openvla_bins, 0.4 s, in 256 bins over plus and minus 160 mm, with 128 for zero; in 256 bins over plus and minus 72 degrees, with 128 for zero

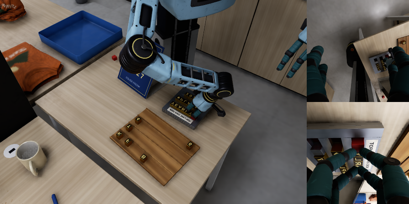R 159 33 1010, -32 40 86, -63 58 -51, 4, tips 18 -10 132, 19 10 132, -19 5 130, -19 -5 130. L 443 -116 741, 0 66 75, -88 36 -32, 112, tips 19 66 131, 19 -66 131, -19 -66 131, -19 66 131. Base. Camera 836, 0 -67 -75

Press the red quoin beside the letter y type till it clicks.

128 130 130 128 128 128 0 128 128 128 128 128 128 128 128 128 128 128 128 128 128 128 128 128 128 255 128 128 128 128 128 128 128 128 128 128 128 128 128 128 128
